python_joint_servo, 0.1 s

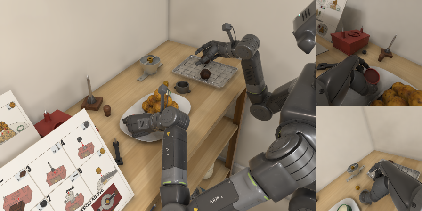R joints 41 15 -6 135 -2 -107 85, 531 -236 154, 70 40 -59, 50 -87 0, 51, tips 15 2 124, 15 92 125, 6 44 74, -10 40 66, -21 39 59. L joints 50 32 -45 116 8 -80 115, 596 116 37, 54 -54 -64, -70 -71 0, 36, tips 15 -10 124, 15 -77 126, 6 -45 63, -10 -42 56, -22 -42 51. Torso joints 186. Base. Camera 45 801 772, 44 -66 -61, -84 -54 -1
right.servo_j([0.719, 0.255, -0.110, 2.359, -0.032, -1.859, 1.478])
right.gripper.move(0.051)
right.move_thumb(0.015, 0.002, 0.124)
right.move_index(0.015, 0.092, 0.125)
right.move_middle(0.006, 0.044, 0.074)
right.move_ring(-0.010, 0.040, 0.066)
right.move_little(-0.021, 0.039, 0.059)
left.servo_j([0.873, 0.556, -0.792, 2.021, 0.134, -1.399, 2.003])
left.gripper.move(0.036)
left.move_thumb(0.015, -0.010, 0.124)
left.move_index(0.015, -0.077, 0.126)
left.move_middle(0.006, -0.045, 0.063)
left.move_ring(-0.010, -0.042, 0.056)
left.move_little(-0.022, -0.042, 0.051)
torso.move(0.186)
base.move(0.000, 0.000, 0.000)

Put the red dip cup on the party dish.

right.move_little(-0.021, 0.039, 0.060)
left.servo_j([0.880, 0.554, -0.788, 2.025, 0.141, -1.409, 1.999])
left.gripper.move(0.050)
left.move_thumb(0.015, 0.002, 0.124)
left.move_index(0.015, -0.092, 0.126)
left.move_middle(0.006, -0.043, 0.070)
left.move_ring(-0.010, -0.041, 0.060)
left.move_little(-0.022, -0.041, 0.054)
